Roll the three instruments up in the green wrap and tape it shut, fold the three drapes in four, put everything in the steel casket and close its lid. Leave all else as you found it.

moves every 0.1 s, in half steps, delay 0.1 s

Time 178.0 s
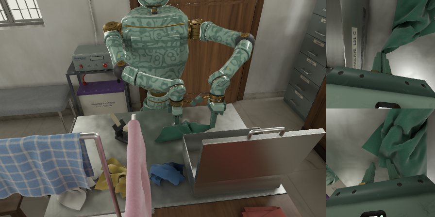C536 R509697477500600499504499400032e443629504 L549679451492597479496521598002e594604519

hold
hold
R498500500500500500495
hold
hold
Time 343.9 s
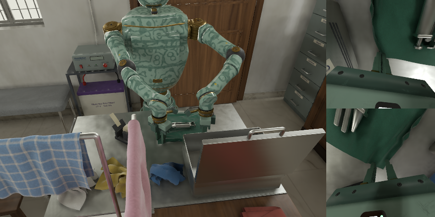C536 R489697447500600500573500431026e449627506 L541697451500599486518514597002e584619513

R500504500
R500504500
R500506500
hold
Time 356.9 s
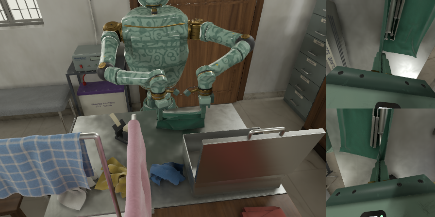C536 R488679468501600499539499408002e424629501 L541679470500600492506508600002e595606520

R498514529502512502500 L500516528502498502500
R500514528500512500500 L500514528502496502500
R498516529500512500500 L500514526502496500500
R498516527500512500500 L499514524502496500500
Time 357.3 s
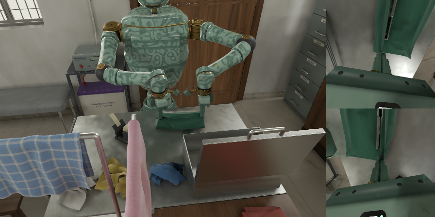C536 R488682474500600499531499405002e422630502 L541682476500600494503506600002e597607521

R499518520500512500500 L499518520504496499500
R498522516500512500500 L500522514
R498524512502512500500 L499524510502496500500
R499524510502512500500 L499524510
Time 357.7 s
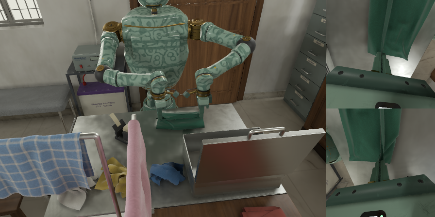C536 R488687478500600499522499402002e420633503 L541687480500600496501504600002e598609522

R500524512500512500500 L500524512502496500500
R500524512500512500500 L502524512502496502500
R499520508500512500500 L501518506502496502500
R498514502500512500500 L500514502502496500500
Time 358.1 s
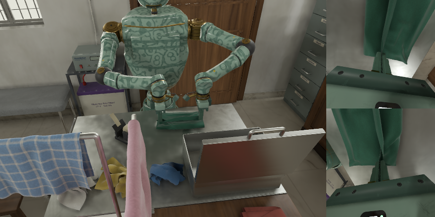C536 R488692480500600500513500401002e420636504 L541692482499600497498503600002e598612522

R498512500500512500500 L500512500
R498512502500512500500 L500512500502496500500
R498512502500512502500 L500512500502496500500
R498512500500510502500 L502512500502496500500
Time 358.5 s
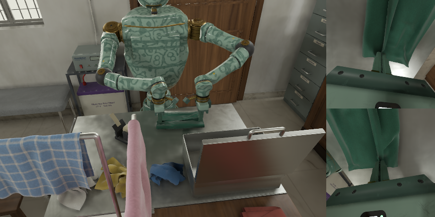C536 R488695480501600500504500400002e420638505 L541695482500600499495501600002e597614522

R500508500500506500500
hold
hold
R501500504 L501500504
R501500506498502502500 L499500506
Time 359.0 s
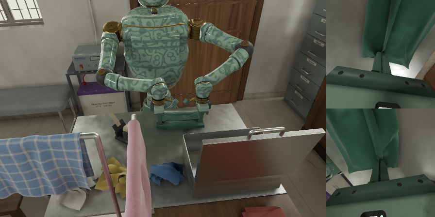C536 R488696480501600500500500400002e420638505 L541696482499600500494500600002e596615521

R503500508 L499500506502502498500
R503500508500500500508 L499500506502502498508
hold
hold
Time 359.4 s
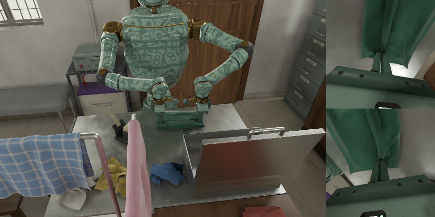C536 R488696481500600499499499400002e420638505 L540696483500600500494500600004e596614521

hold
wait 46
R500498500500500500510 L500498500500500500510
hold
hold
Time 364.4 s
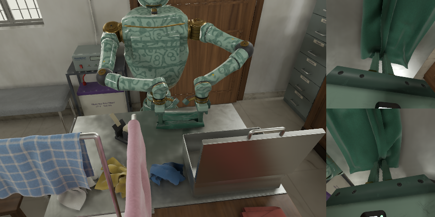C536 R488696482500600500499500400014e420638505 L540696483500600500494500600017e596614521

hold
hold
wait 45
R500496502500500500503 L500496502500500500503
R499484504 L501484504
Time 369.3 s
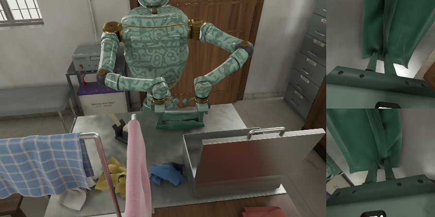C536 R488696482500600500499500400022e420638505 L540696483500600500494500600020e596614521

R495470507500500500503 L503470506500500500503
R495462507 L505462507
R495460507500502502514 L505460507500498500515
R494460513500512502500 L504458514500488500500
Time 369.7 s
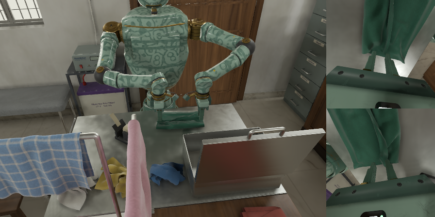C536 R488690483500600500499500400039e419635504 L541690484500600500494500600039e598611522

R493458519500522500515 L505456518500478500514
R495456521500526500500 L505456521500472500500
R495454521500528500515 L503456522500472500515
R495454521500528500500 L505456521500472500500
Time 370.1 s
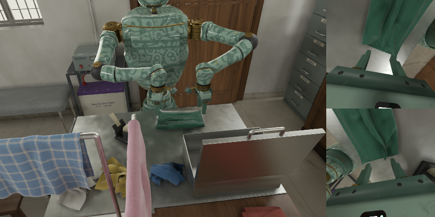C536 R487682486500600499485499401055e416628501 L542681487500600500480500598055e601606525

R495458519502526500500 L505458520502474500500
R498474512502516500500 L504474512
L501492504500496500500
hold
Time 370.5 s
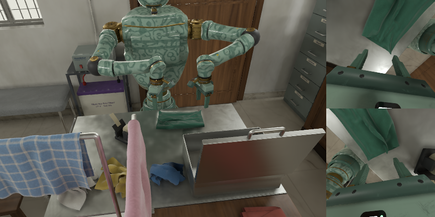C536 R486673490500600499468499405070e414620500 L543673491500600500464500593070e603601528

hold
hold
R504512514500512500489 L498512514500488500489
R508526525500524500478 L498526525500476500479
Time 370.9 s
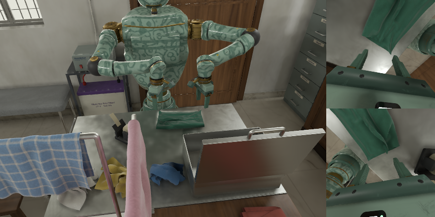C536 R486674490500600500468500405070e415620500 L543673491500600500464500593070e603601528

R511532531500528500500e507522505 L498534531500472500500e503506504
R510532529500528500490 L498534529500472500489
R508534529500528500500 L498532529500472500500
R508534529500528500489 L498532531500470500489
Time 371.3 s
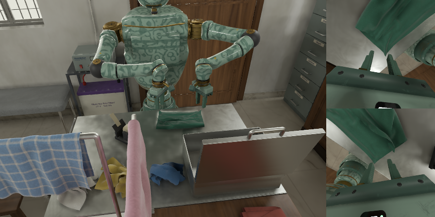C536 R488681496499600500448500415038e416624500 L542681497501600500444500583038e604603528

R510532529500528498500 L496532531500470502500
R510530529500526498500 L498532527500474500500
R505528520500516500500 L498528516500484500500
R501526506 L499526506
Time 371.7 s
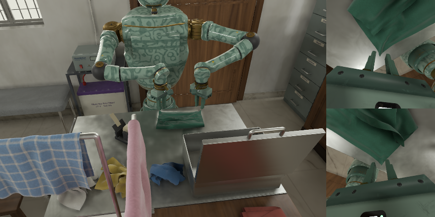C536 R490688502500600500432500427027e418628501 L542688503500600500428500569027e604606529

R500524500 L500526502
R500524500 L500524500
R500524500 L500524502
R498522502 L500522502
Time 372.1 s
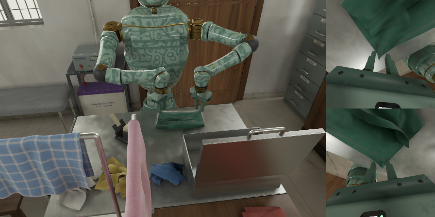C536 R490694502499600500431500427027e419631502 L542694503500600500427500569027e604610529

R498512500 L500514500
R500504500
hold
hold
hold
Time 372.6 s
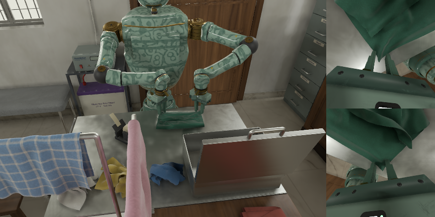C536 R490696502500600500431500427027e419633503 L542697503500600500427500569027e603612528

R500500500 L500500502
R500502500 L500502502
R500504502 L500504500
R498504502 L500504500
R498504500
R500506500
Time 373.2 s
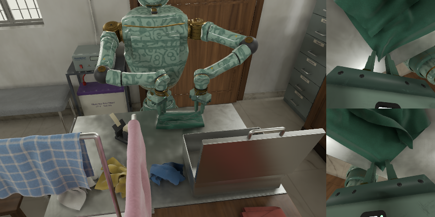C536 R490697502500600500431500427027e419634503 L542697503500600500427500569027e603612528

hold
R500504500500500500490 L500506500500500500490
L500504500
hold
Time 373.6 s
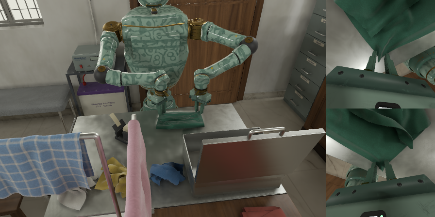C536 R490697502500600500431500427017e419634504 L542697503500600500427500569017e603612528

R498504500
R498504500500500500493 L500504502502500500493
hold
R498502500500500502497 L502504502500500498497
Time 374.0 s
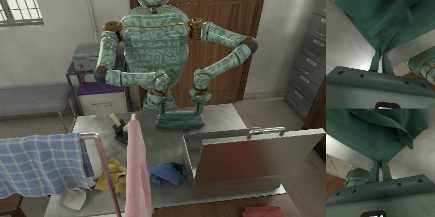C536 R490697502500600500431500427010e418634504 L542697503500600500427499569010e603612528

hold
R500504500 L502504502500500500495
hold
R498504500
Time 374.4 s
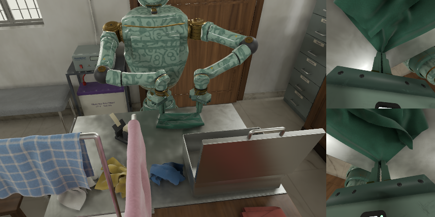C536 R490697502500600500431500427006e419634503 L542697503500600500427500569002e603612529

hold
hold
hold
hold
hold
hold
hold
hold
hold
hold
R498506500
hold
R498504500
hold
L502506502
hold
L502504502
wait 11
R498506500
hold
R498504500
L502506500
hold
L502504502
hold
hold
hold
hold
hold
hold
R498506500
hold
R498504500
L502506502
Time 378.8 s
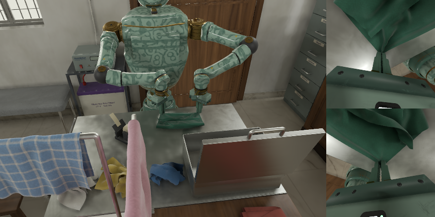C536 R490697502500600500431500427006e419634503 L542697503499600500427500569002e603612529

hold
L502504502
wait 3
R498496498500496500500 L502496500502506498500
R497488496500490500500 L502488498502510498500
R497480494500488500500 L499482496500512500500
R497478496500490500500 L497478496500512500500
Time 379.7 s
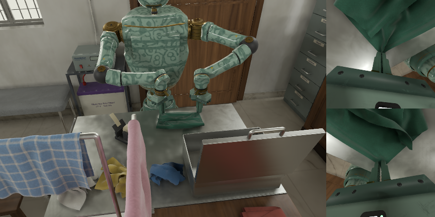C536 R490696502500600500434500425006e418633503 L542696503500600500430500572002e603611528

R497478496500490500500 L499478496500510500500
R499478494500488500500 L499478494502510498500
R500476488500488502500 L500476488500512498500
R499472482500488502500 L499474482500512500500
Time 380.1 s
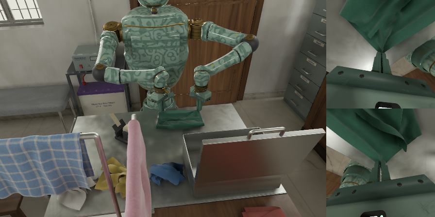C536 R490691500500600500441500420006e418630502 L542691502500600501436500577002e603609528

R501472480500488500500 L501472480500512500500
R499472478500490500500 L501470480500512500500
R499470478500490500500 L499470478500510500500
R501472478500488500500 L501472476500510500500
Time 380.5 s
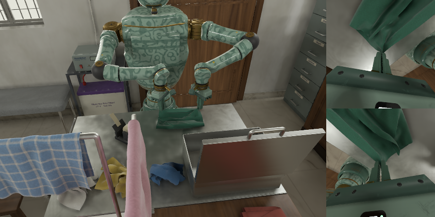C536 R490686497500600500447500415006e418626501 L542686498501600500443500582002e603606528

R500478472500488500500 L502478471500512500500
R501484467500488500500 L501484465500512500500
R501486464500490500500 L501486464500512500500
R500486462500490500500 L501486464500512498500
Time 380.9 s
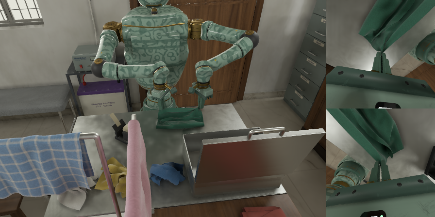C536 R490681491500600500455500411006e419623500 L542681492500600501450499587002e602603526

R501486464500488500500 L501486464500512498500
R501488464498488500500 L501488464500510500500
R499498466498490500500 L501498465500510500500
R500506470500488500500 L502508469498512500500
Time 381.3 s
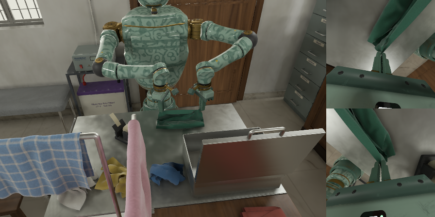C536 R490678481500600500463501407006e420622500 L542678483501600501459499591002e599603523

R500510470500488500500 L502510471498512500500
R500510470498490500500 L502510471500512500500
R500512472498490500500 L502510471500512500500
R502512471500488500500 L500512472498512500500
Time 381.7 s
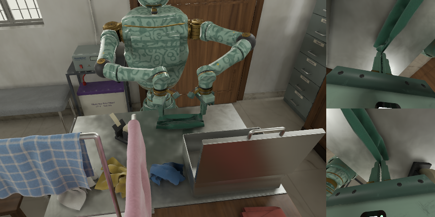C536 R490680474500600501471501404006e423624500 L542680476500600501467499594002e596605520

R501514476500488500500 L501514476498510498500
R499518480498488500500 L501518480500510498500
R499520482498488500500 L501520482500512500500
R501520482500490500500 L501520482498512500500
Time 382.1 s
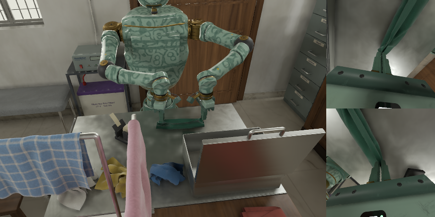C536 R490683469500600501480501402006e426626501 L542683470501600501475499597002e593608518

R501520482500490500500 L501520482498512500500
R500520484498488500500 L502520484500512500500
R499520490498488500500 L501520490500512500500
R499520496498490500500 L499518496498512500500
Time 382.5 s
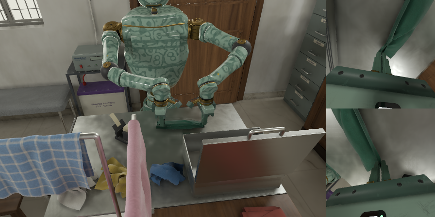C536 R491688465500600501489501401006e429629502 L543688466500600501484499599002e590611516

R500520500500490500500 L500520500498510500500
R500520502500488500500 L502520500500510498500
R500520500500488500500 L500520500500512498500
R498518500498490500500 L500518502500512500500
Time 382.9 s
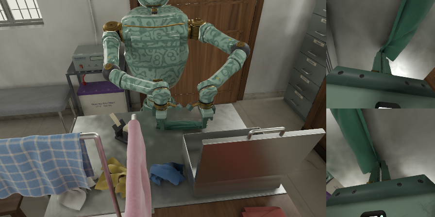C536 R491692464500600501497501400006e430631503 L542692466500600501492499600002e589614516

R498510500498494500500 L502510502
R498504500
hold
hold
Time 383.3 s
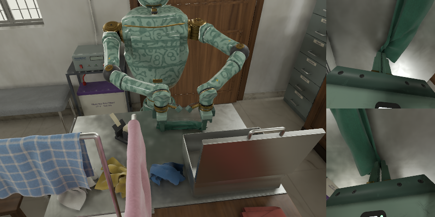C536 R491695464500600500502500400006e430633503 L543695466500600501497499600002e589616516

R502500500 L500502498
R502500498 L497504496
R504502497 L497504496
R504502497500500500504 L497504496498500500510
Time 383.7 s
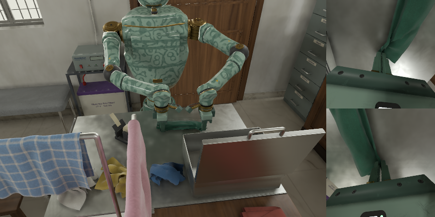C536 R491695464500600500502500400006e431633503 L542696465500600501497499600002e588616516

L500502498498500500507
hold
hold
hold
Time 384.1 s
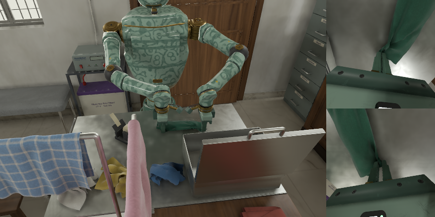C536 R491696463500600500502500400010e432633503 L542696465500600500497500600002e588617515

hold
hold
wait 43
R500500500500500500510 L498500500500500500510
hold
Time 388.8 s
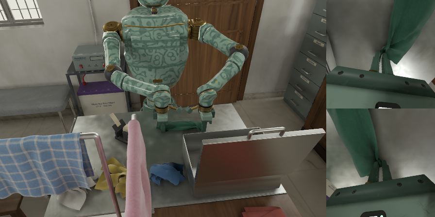C536 R491696463500600500502500400010e432633503 L542696465500600500497500600008e588617515

hold
L500498502
R500494500 L500494502500500500503
R498480500 L502480500
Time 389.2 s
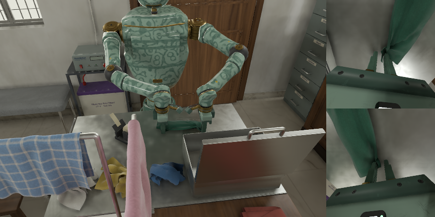C536 R491696463500600500502500400020e432633503 L542696465500600500497500600018e588617515

R496464499500500500503 L504464497500500500503
R493456497 L504456497
R496454499502500500534 L502454500500500500533e506470501
R507454507501498496500 L491454509499500504500e511470505
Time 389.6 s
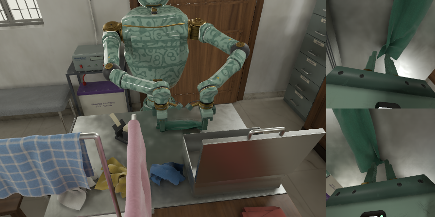C536 R491690463500600500502500400023e431630502 L543690464500600500497500600024e589613516

R519452517501498490537 L478452517499498510536
R524450523500498486500 L473450520500498514500
R521452521500498486500 L472452518500498514500
R514470514501498492500 L482470513
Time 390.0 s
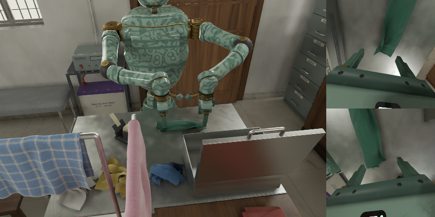C536 R494679465507600500504500400090e428626501 L539680467494600499496501600090e592608518

hold
hold
R500500500
R498496502500502500493
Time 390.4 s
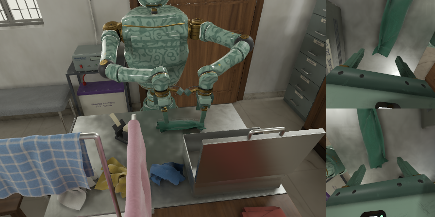C536 R496675467510599501504500400090e427625500 L537676468490600499496500600090e593606518

R486488504504512497500
R473480506505522493492
R467476509507526491500e452500501
R467474509507528491493
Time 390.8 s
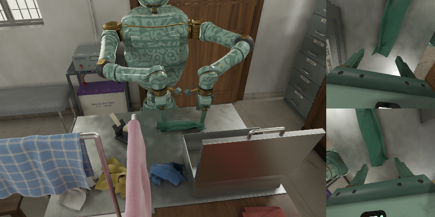C536 R493673468513599502496502400075e422624500 L537676468490600499496500600090e593606518

R469474509507528491500
R469474509507526493493
R469476509507526493500
R469474509507528491493
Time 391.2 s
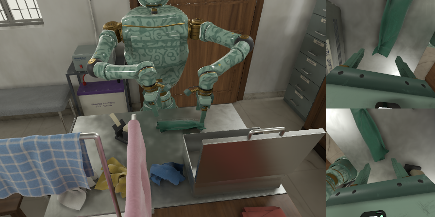C536 R486668469520598503475508403061e412623501 L537676468490600499496500600090e593606518

R469474509507528491500
R467474509507526491493
R469476509509526491500
R469476509509526493493
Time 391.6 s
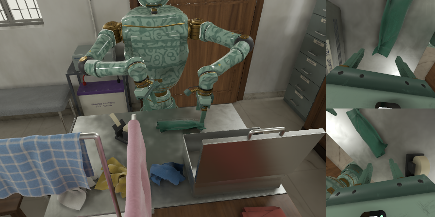C536 R479662471527596502457514411047e401621503 L537676468490600499496500600090e593606518

R469474507507526493500
R467474507507528491500
R463482507507528491500
R459490508507526493500
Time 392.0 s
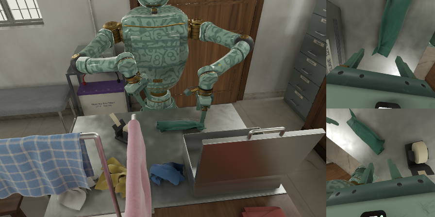C536 R472657472534594501440522423040e392619506 L537676468490600499496500600090e593606518

R459494508507526493500
R459494508507526491497
R459492508507528491500
R459492508507528493500
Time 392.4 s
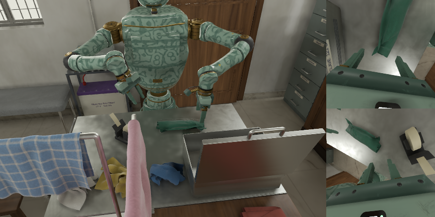C536 R463655474539592498428530438037e381618511 L537676468490600499496500600090e593606518

R459492508507526493500
R457494508507526491500
R457494508507526491500
R457492508507526491500
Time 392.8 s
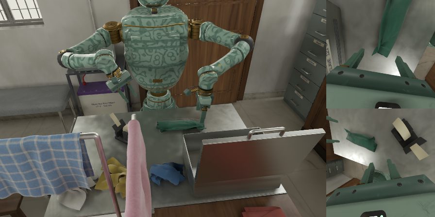C536 R454654475544590494418537456037e371618519 L537676468490600499496500600090e593606518

R459492508507528491500
R459492508507528493500
R459494508507526493500
R460494506507524493500
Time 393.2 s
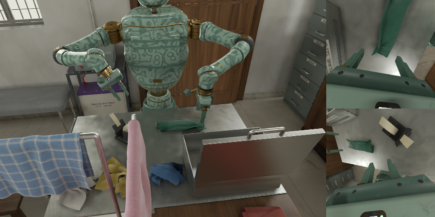C536 R445652477548587489414544476037e363617528 L537676468490600499496500600090e593606518

R474496504503516495500
hold
hold
hold
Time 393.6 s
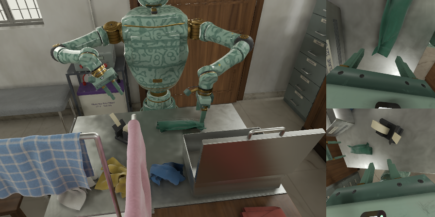C536 R439651478550586485413548488037e358616533 L537676468490600499496500600090e593606518

R491504495503512495497
R484510488507524493500
R482512484507526491500
R482512484505526491500
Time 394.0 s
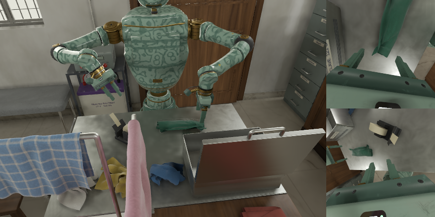C536 R437653476550585483414551496034e358616535 L537676468490600499496500600090e593606518

R482512484505528491500
R482512484507528491500
R482512484507528491497
R482514484505528493500
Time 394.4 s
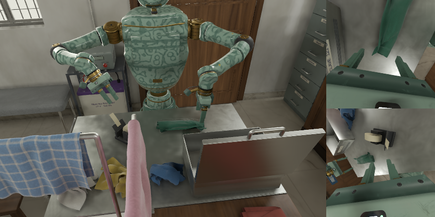C536 R433655473552582476419556516034e356617538 L537676468490600499496500600090e593606518

R482512486505528493500
R482512486507526491500
R480512485507526491500
R482512486505526491500
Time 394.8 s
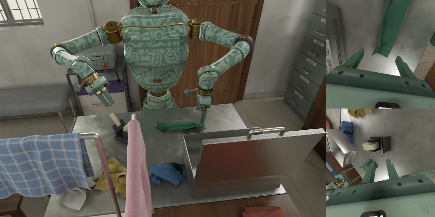C536 R429658469551580470428559535031e354617541 L537676468490600499496500600090e593606518

R489506494503516495500
R496500499
hold
hold
